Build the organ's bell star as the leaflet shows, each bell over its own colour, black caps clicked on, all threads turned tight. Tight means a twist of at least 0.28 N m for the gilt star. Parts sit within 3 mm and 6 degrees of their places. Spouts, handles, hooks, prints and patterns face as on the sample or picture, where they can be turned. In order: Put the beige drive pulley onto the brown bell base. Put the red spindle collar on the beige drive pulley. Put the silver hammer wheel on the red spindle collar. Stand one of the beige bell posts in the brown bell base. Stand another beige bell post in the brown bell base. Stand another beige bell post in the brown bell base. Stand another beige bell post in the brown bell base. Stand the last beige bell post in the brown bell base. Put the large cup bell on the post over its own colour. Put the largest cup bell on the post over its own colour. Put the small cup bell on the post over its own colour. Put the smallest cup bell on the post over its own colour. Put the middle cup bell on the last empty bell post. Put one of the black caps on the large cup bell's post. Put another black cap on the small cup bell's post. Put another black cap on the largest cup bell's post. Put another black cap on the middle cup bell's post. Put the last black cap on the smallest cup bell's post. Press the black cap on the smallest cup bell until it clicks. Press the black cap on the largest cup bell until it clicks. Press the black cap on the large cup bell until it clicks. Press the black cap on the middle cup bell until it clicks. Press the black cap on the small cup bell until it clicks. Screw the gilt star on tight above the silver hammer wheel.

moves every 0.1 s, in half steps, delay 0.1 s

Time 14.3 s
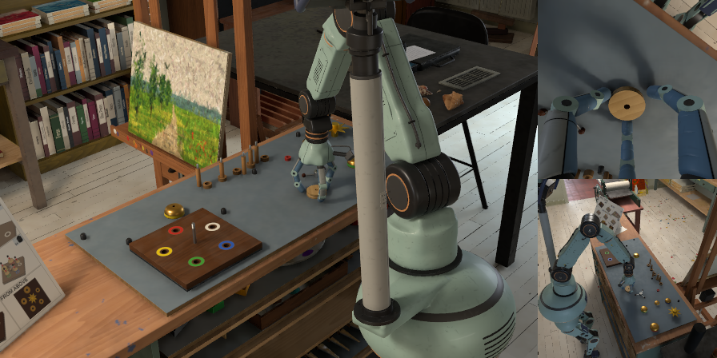C530 R520736652499600499426499433059t500466647i535520647m467519647e542604606

Rt500505500m505497500
Rt500506500m506497500
Rt500506500i498500500
Rt500506499m506497499
Rt500506499
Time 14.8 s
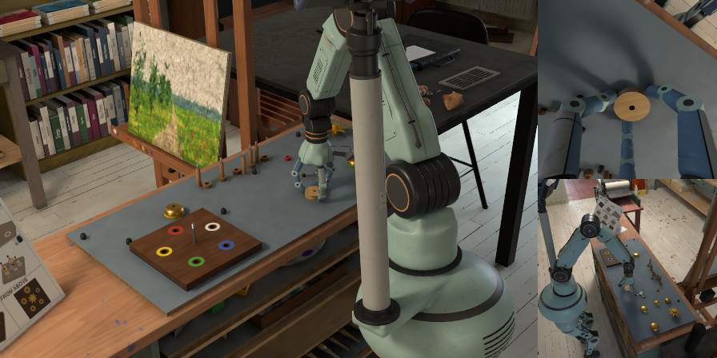C530 R519736652499600500426499433051t500475647i534519647m469518647e542603606

Rt500501500m506496499
Rt500501500i495498499m504497499
Rt500504498i491495498m509495497
Rt500508496i487493496m513492495
hold
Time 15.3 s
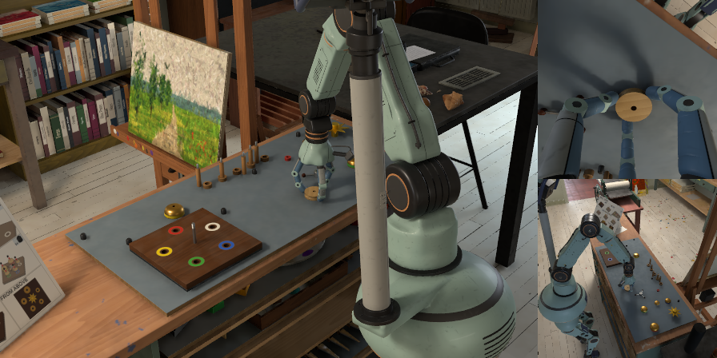C530 R520736652499600500425499433047t500477646i533519646m471517647e542603606

hold
hold
R500488500
R497472497
R479462482
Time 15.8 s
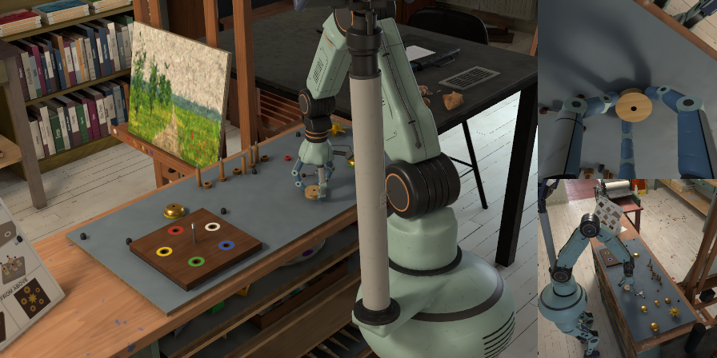C530 R519735652499600500425499433046t500478646i532518646m471516646e543603605

R458462467
R437466449
R426474440
R419478435
R419478435
